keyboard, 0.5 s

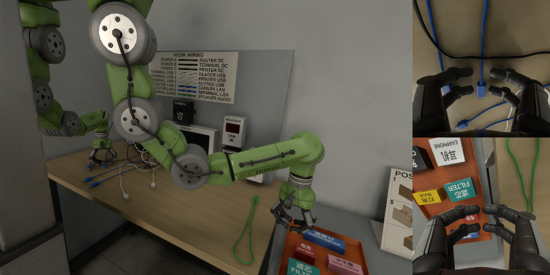R 280 414 514, 3 100 4, -78 0 63, 3, tips 19 -9 131, 18 10 130, -18 9 131, -18 -9 130. L -524 479 1015, 2 100 -5, 93 0 36, 26, tips 18 21 130, 18 -21 130, -18 -21 130, -18 21 131. Base. Camera 1336, 2 28 96, 100 -6 0

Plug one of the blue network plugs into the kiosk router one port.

R> x1 L> d1 f11 x6 thumb 0 -7 0 index 0 4 0 middle 0 5 0 ring 0 -5 0
